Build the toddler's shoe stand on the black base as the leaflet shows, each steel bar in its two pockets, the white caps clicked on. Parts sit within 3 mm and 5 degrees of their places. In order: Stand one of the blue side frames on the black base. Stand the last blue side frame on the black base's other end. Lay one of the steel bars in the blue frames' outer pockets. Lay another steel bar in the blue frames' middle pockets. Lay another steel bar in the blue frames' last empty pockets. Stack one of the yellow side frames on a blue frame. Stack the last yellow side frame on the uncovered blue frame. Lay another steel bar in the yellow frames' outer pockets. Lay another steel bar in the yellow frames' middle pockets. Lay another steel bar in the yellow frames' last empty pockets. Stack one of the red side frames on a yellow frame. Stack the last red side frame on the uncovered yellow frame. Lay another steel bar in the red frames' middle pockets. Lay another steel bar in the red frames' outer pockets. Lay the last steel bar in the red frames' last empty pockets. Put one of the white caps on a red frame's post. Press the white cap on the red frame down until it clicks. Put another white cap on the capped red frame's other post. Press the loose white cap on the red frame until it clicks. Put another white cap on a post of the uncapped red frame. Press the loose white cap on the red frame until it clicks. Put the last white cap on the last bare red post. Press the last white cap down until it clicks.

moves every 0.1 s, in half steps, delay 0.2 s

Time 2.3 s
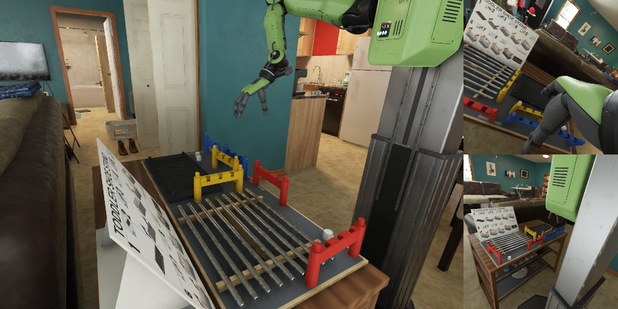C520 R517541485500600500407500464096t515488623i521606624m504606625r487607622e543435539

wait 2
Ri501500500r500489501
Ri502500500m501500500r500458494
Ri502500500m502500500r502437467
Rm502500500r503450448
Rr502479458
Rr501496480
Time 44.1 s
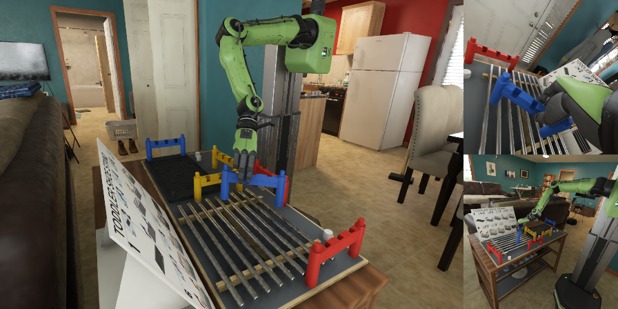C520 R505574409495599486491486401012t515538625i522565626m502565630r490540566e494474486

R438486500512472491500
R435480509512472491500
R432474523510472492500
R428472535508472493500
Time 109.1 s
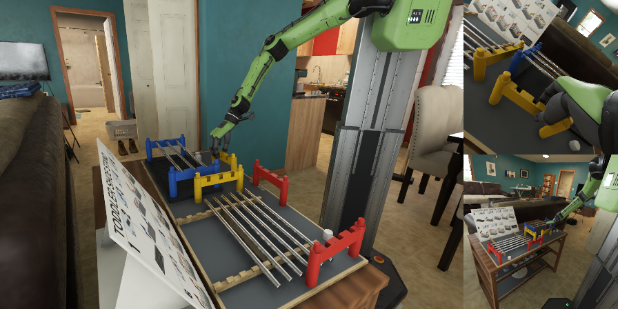C520 R487583491502600501418502443012t515538625i521566626m503565630r490540566e541476531

hold
hold
R500498500500500500500
hold
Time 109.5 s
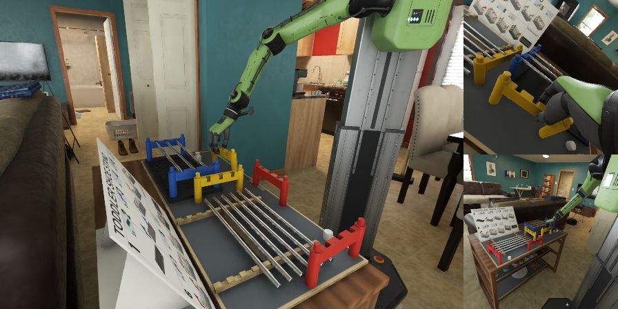C520 R487581491503600502418504443012t515538625i521566626m503565630r490540566e539473530

hold
hold
R502492499e500492500
R502482499e500482500
R502478499e500478500
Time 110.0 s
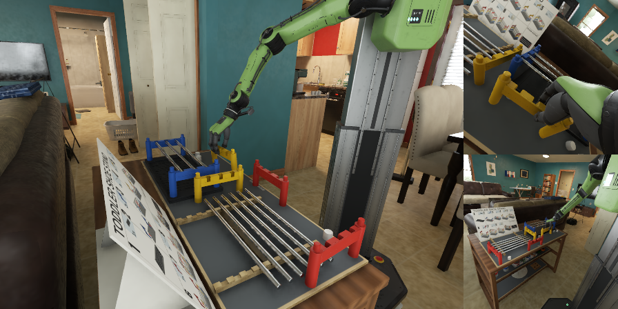C520 R487580490503600502418504443012t515538625i521566626m503565630r490540566e539472530

R503484501e497486499
hold
R500500500
hold
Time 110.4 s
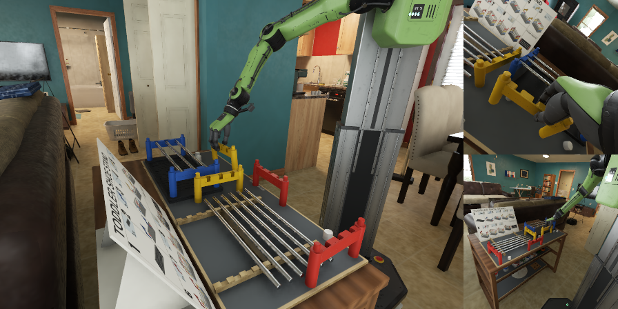C520 R487577491503600502418504443012t515538625i521566626m503565630r490540566e539469530

hold
R499494496503506501500
R499488492506512504500
R498484488508520510500
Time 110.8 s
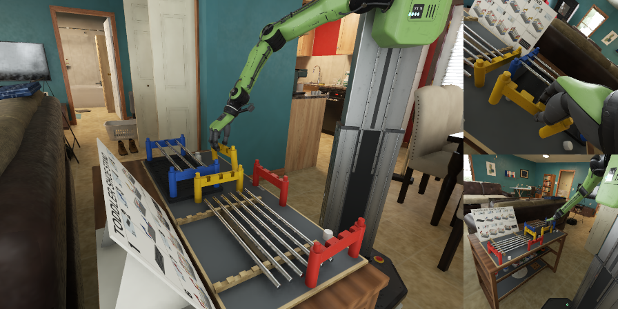C520 R487577491503600502418504443012t515538625i521566626m503565630r490540566e539469530

R497482486510526515500
R497480486511528517500
R500480487510530520500
R502478489508530523500
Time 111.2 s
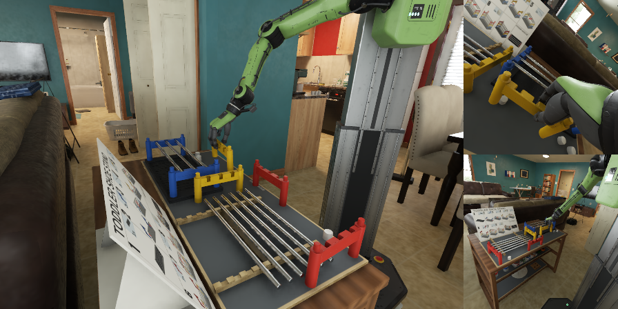C520 R486574488495599509409499459012t515538625i521566626m503565630r490540566e537466529

R505472490508532523500
R506466493508532523500
R508460493506530523500
R507454491504530522500
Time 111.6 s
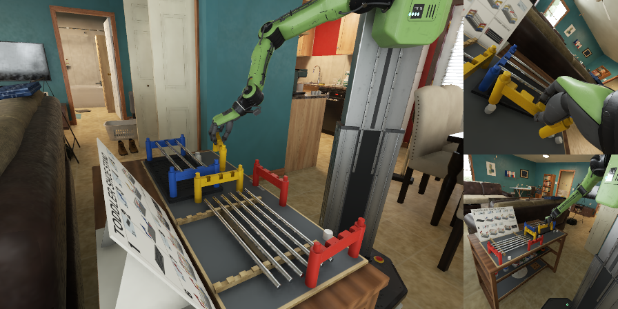C520 R486568486483597518403487479012t515538625i521566626m503565630r490540566e537468528

R506452487502532523500
R503454486499532522500
R497458482499534520500
R489464476496534518500
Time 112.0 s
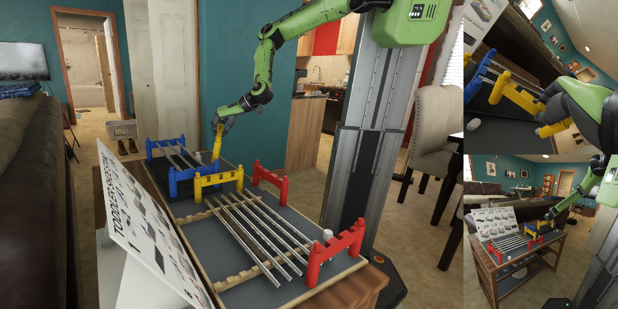C520 R487559484473593524404472500012t515538625i521566626m503565630r490540566e537470526

R485474471493536515500
R480484465491536510500
R477492462489536506500
R472500459490536502500
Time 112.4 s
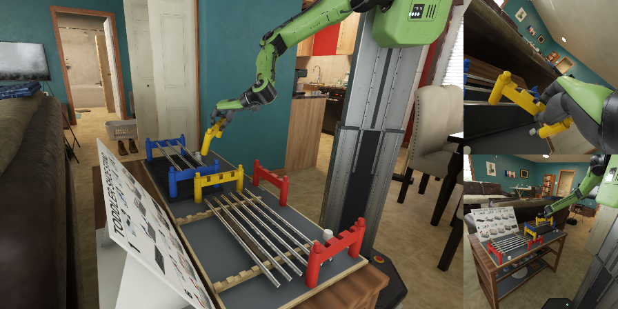C520 R484553479470591528411463525012t515538625i521566626m503565630r490540566e539480520

R470506460489536500500
R468508461488536496500
R467508463488536496500
R470508466487536494500
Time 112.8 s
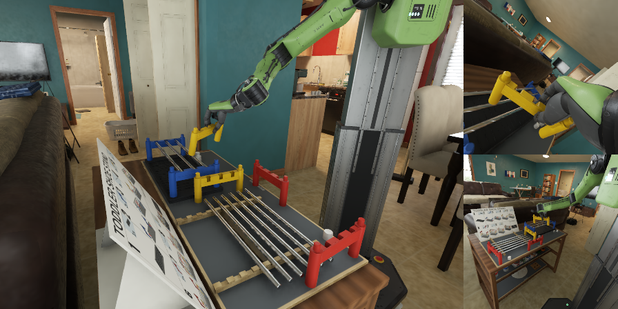C520 R478555470477593527421466550012t515538625i521566626m503565630r490540566e542490506

R476508469487536494500
R480504469487534494500
R483500470487534494500
R487496471485534495500
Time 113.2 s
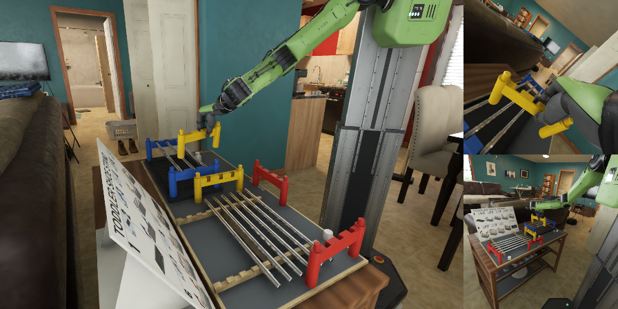C520 R473557464488597523435475572012t515538625i521566626m503565630r490540566e542493488

R492494473485536495500
R495494476486532497500
R498492477488528496500
R500492483490522497500
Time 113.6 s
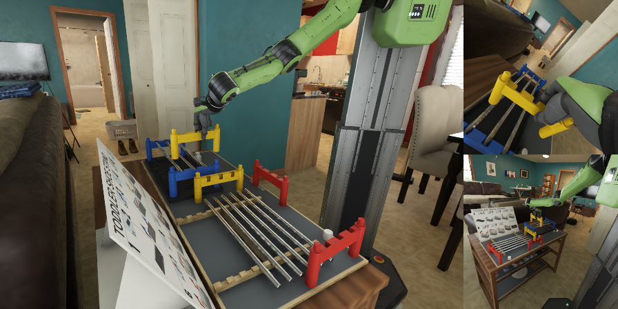C520 R471556458496599516452484586012t515538625i521566626m503565630r490540566e541490475

R501494487492516496500
R502496493496510500500
R501498497
R500498500500500500500
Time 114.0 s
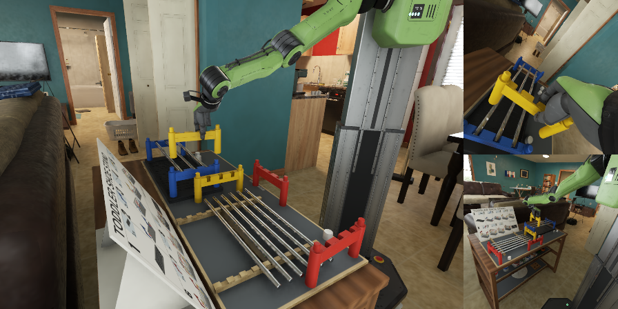C520 R471555455501600509465491593012t515538625i521566626m503565630r490540566e539484464

hold
hold
hold
hold
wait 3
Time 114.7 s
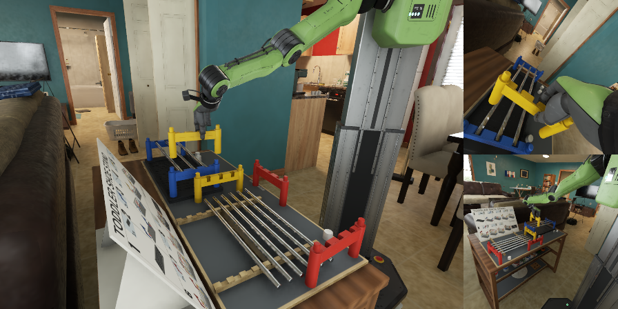C520 R471555455501600509465491593012t515538625i521566626m503565630r490540566e539483464

B500500503
B500500512
B500500525
R503498497 B500500540
B500500552
R505498496 B500500562
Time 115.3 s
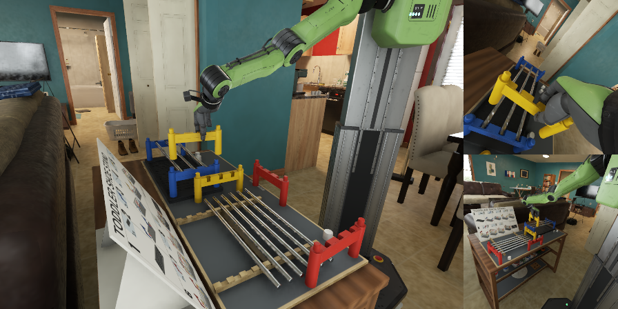C520 R473555447500600509461492592012t515538625i521566626m503565630r490540566e542483458

B500500570
B500500576
R502498499 B500500580
B500500581
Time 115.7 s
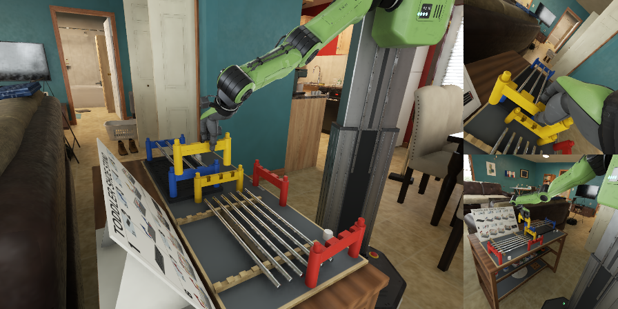C520 R484555420499600509447491584012t515538625i521566626m503565630r490540566e548484443

B500500580
R502500499 B500500576
B500500570
B500500561
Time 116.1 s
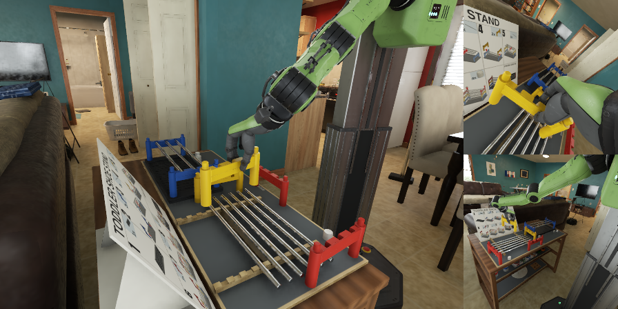C520 R509555380496600509428491568012t515538625i521566626m503565630r490540566e568484417

R499498503 B500500551
B500500539
R496498501 B500500525
R496500501 B499500511
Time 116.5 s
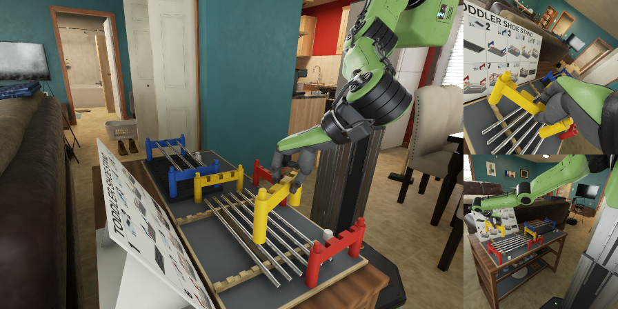C520 R531555358495600508417491555012t515538625i521566626m503565630r490540566e581484405

R494500502 B491500502
B477500499
B461500499
B454500500
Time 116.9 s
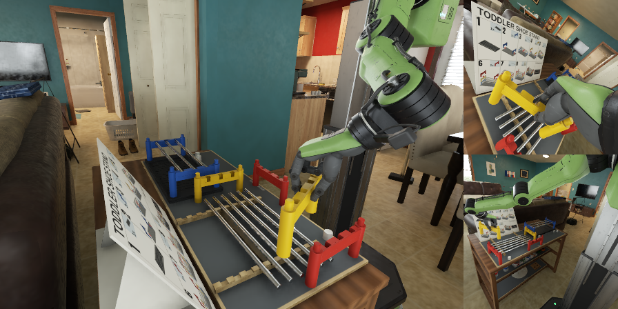C520 R535555355494600508415491553012t515538625i521566626m503565630r490540566e582484404

B456500500
B470500500
B487500498
B499500490
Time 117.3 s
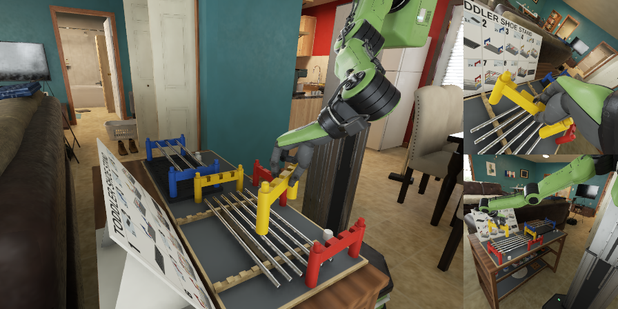C520 R526555372495600508415492553012t515538625i521566626m503565630r490540566e575484419

B502500475
R500500500 B501500458
B500500443
R492496512 B499500433
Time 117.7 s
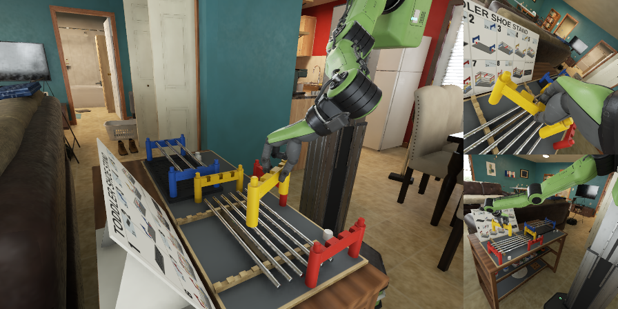C520 R522555376495600508417491555012t515538625i521566626m503565630r490540566e571484424

B499500426
R501500497 B500500424
B501500425
B500500429
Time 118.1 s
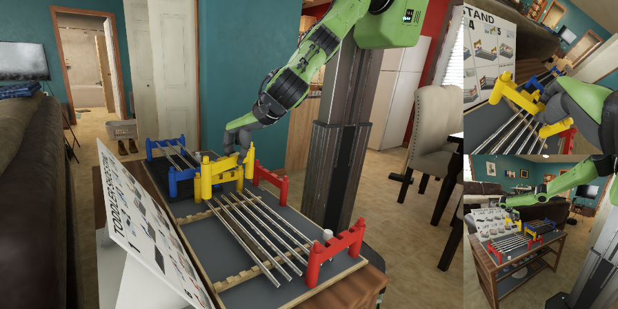C520 R498555402496600509428491569012t515538625i521566626m503565630r490540566e555483439

R501498502 B500500437
B500500449
R504498499 B500500464
B500500480
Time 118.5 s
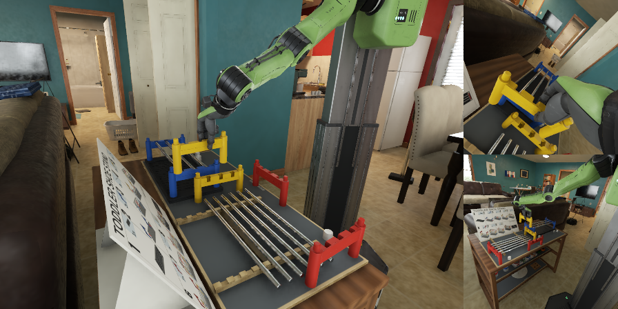C520 R476555436499600510445491583012t515538625i521566626m503565630r490540566e539483461

R504498494
R505498496
hold
hold
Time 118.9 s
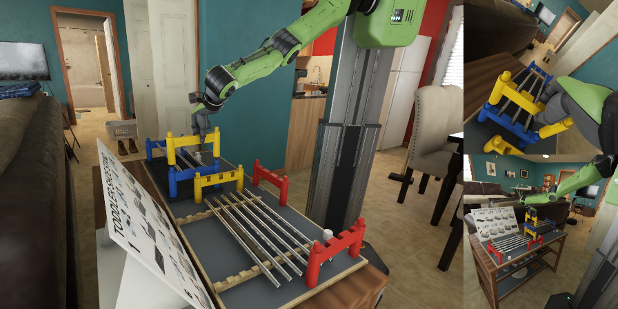C520 R472555444499600509450491586012t515538625i521566626m503565630r490540566e538483464

hold
R500488494501500502500
R502478489
R501480491501498502500
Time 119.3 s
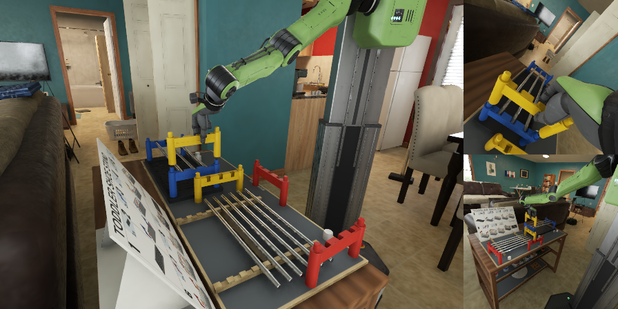C520 R473555443499600510449491586012t515538625i521566626m503565630r490540566e538484465

hold
hold
hold
hold
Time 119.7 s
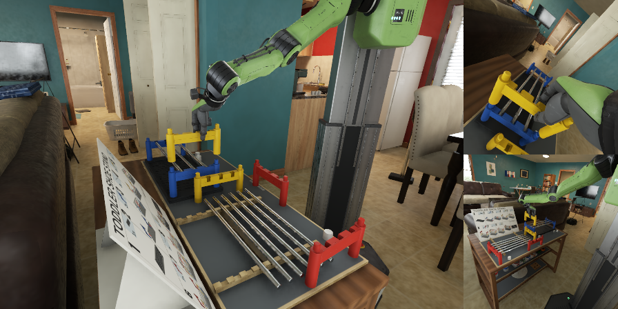C520 R473552442498599510449490585012t515538625i521566626m503565630r490540566e537484465

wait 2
R502500499
hold
R502502499
R500504500e500506500
R500506500e500508500
R500506500e500510500
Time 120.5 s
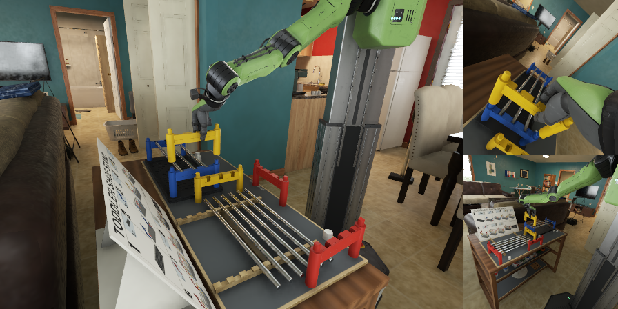C520 R473552442498599510449490585012t515538625i521566626m503565630r490540566e537484465

R500504500e500508500
R500506500e500508500
R500508500e500510500
R502508499e500510500
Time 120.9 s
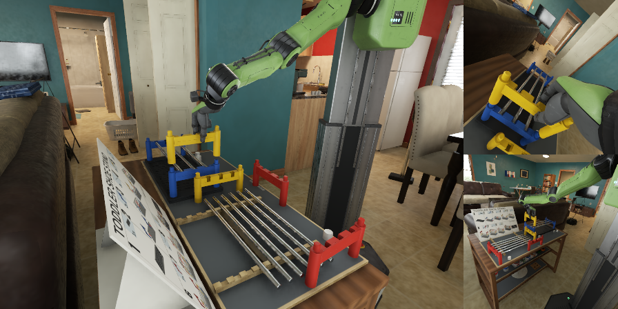C520 R473554442498599510449490585012t515538625i521566626m503565630r490540566e537486465

R502508499e500510500
R500510500e500510500
R501510502e500512500
R500510500e500512500
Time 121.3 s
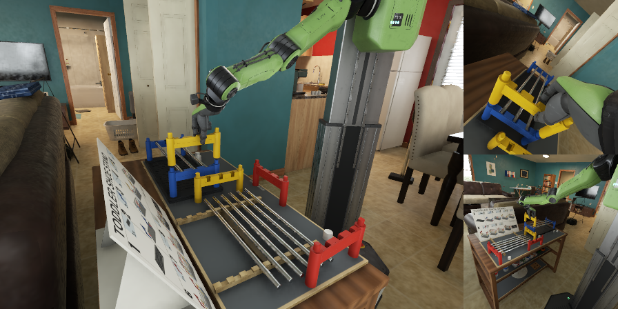C520 R473556442498599510449490585012t515538625i521566626m503565630r490540566e537488465

R500508500e500512500
R500510500e500512500
R500508500e500510500
R502510499e500510500
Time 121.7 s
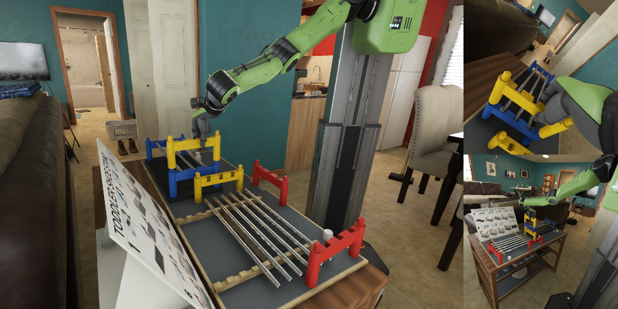C520 R473558442498599510449490585012t515538625i521566626m503565630r490540566e537490465

R502510499e500510500
R502508499e500510500
R500508500e500508500
R500506500e500508500
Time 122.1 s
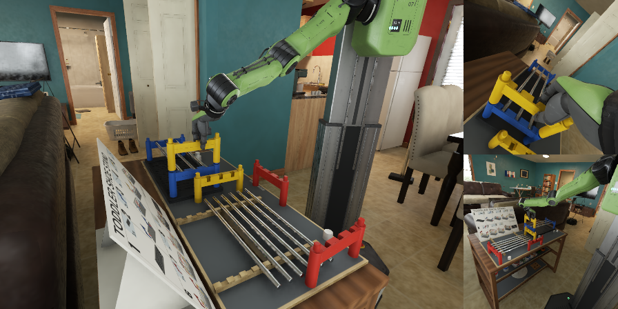C520 R473560442498599510449490585012t515538625i521566626m503565630r490540566e537492465

R500506500e500508500
hold
R502502499
R502504499
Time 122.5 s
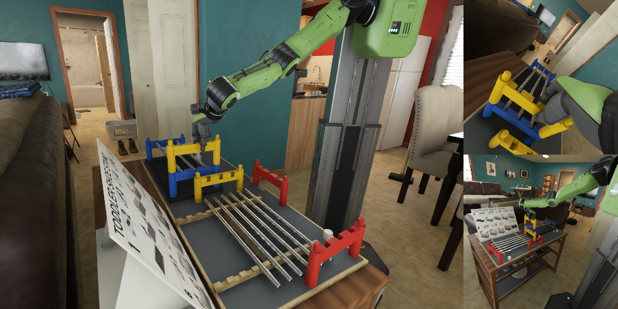C520 R472562442498599510449490585012t515538625i521566626m503565630r490540566e537494465

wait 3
Rt499504498i500493498m500494498
Rt500501500i500499500m500499500
Rt500499500i500502500m500501500
Rt500499500i500504500m500503500
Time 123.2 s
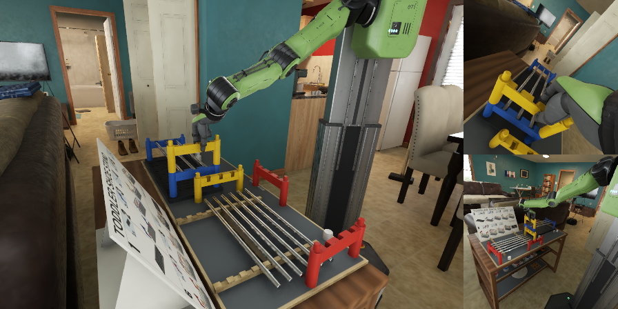C520 R473562442498599510449490585013t515537625i521566626m503565630r490540566e537494465

R500504500t500498500i499504500m499504500
Rt500491499i500506499m500505498
Rt500486499i501510499m502507497
Ri502505499m503504497
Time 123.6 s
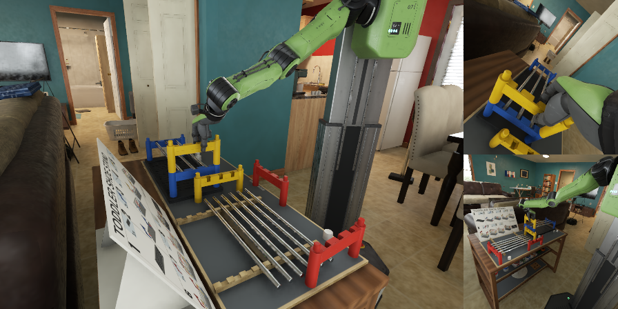C520 R473562442498600510449491585020t515535626i521570626m502569630r490540566e537494465

Ri502500500m503501498
Rt500498500i501495500m502498499
Ri501495500m501498499
hold
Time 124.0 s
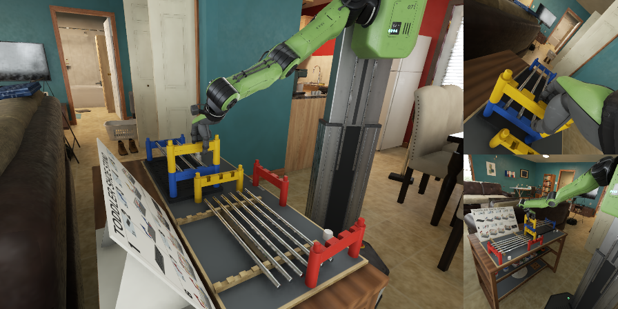C520 R473562442498600510449491585037t515522625i523576625m505573626r490540566e537494465

hold
hold
R502492499
R502474499504500500500
R502462499506500504500
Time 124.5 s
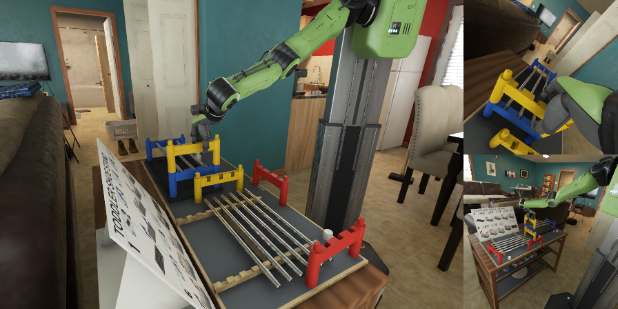C520 R473562442498600510449491585034t515522625i524571626m506572625r490540566e537494465

R508464504508496510500
R523472494505494513500
R545472466499494509500
R563482447492498503500
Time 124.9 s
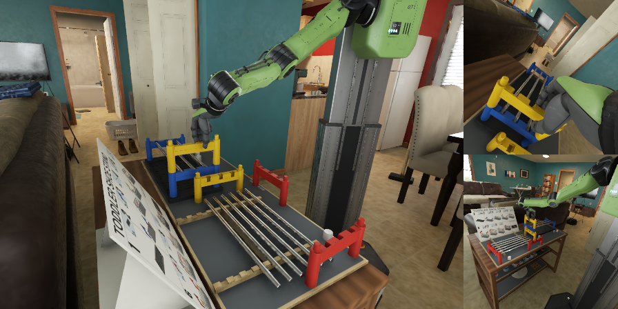C520 R473556442493599514448485584034t515522625i524571626m506572625r490540566e536496471

R578506446491500499500
R581536466494502500500
R575558496496504501500
R558568523502508499500
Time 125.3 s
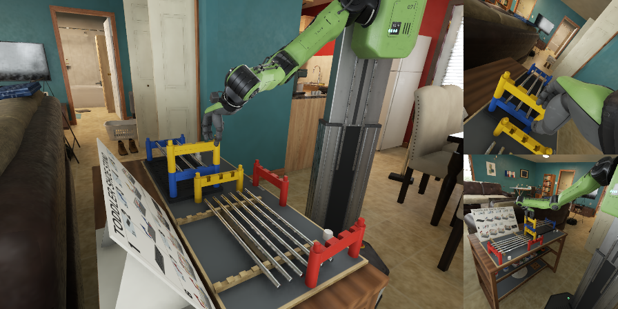C520 R487554432491599509447487584034t515522625i524571626m506571625r490540566e541502471

R535566543509512497500
R513552546512512498500
R496536540510508498500
R489522528
